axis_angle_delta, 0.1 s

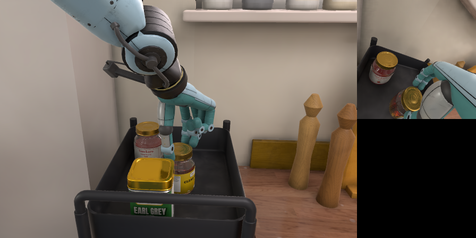R 362 -686 788, -1 0 -100, 44 -90 0, 62, tips 18 16 148, 28 96 149, 8 96 149, -12 48 79, -26 47 71. Camera -78 -390 1069, 77 -51 -38, -55 -83 0

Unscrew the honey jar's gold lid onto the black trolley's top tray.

position: 0.0 0.0 -0.1; gripper: 5.0; thumb: 0.0 0.8 0.0; index: 0.0 -0.7 0.0; middle: 0.0 -0.7 0.0; ring: 0.0 0.0 0.0; little: 0.0 0.0 0.0
